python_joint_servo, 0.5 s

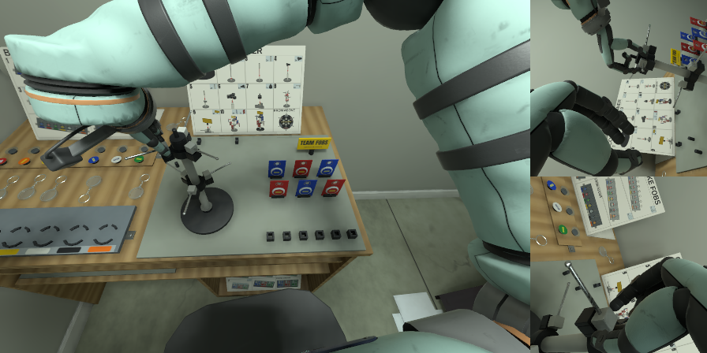R joints 128 22 -89 98 -126 91 -126, 413 119 285, 10 -20 -97, 93 36 2, 15, tips 13 20 105, 13 59 106, 5 36 62. L joints -4 57 51 127 140 -94 -19, 332 365 311, 56 -20 -80, -30 85 -43, 14, tips 12 -26 105, 20 -53 106, 6 -53 105. Torso joints 290. Base. Head -10 48. Camera 109 -11 551, 60 -12 -79, -18 -98 2
right.servo_j([2.229, 0.381, -1.559, 1.703, -2.205, 1.580, -2.194])
right.gripper.move(0.015)
right.move_thumb(0.013, 0.020, 0.105)
right.move_index(0.013, 0.059, 0.106)
right.move_middle(0.005, 0.036, 0.062)
left.servo_j([-0.065, 0.992, 0.890, 2.218, 2.449, -1.639, -0.339])
left.gripper.move(0.014)
left.move_thumb(0.012, -0.026, 0.105)
left.move_index(0.020, -0.053, 0.106)
left.move_middle(0.006, -0.053, 0.105)
torso.move(0.290)
base.move(0.000, 0.000, 0.000)
head.move(-0.181, 0.837)

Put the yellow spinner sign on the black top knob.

right.servo_j([2.254, 0.385, -1.523, 1.669, -2.182, 1.618, -2.253])
right.move_thumb(0.014, 0.020, 0.105)
right.move_index(0.014, 0.058, 0.106)
left.servo_j([-0.066, 0.991, 0.890, 2.219, 2.449, -1.639, -0.340])
left.move_thumb(0.012, -0.025, 0.105)
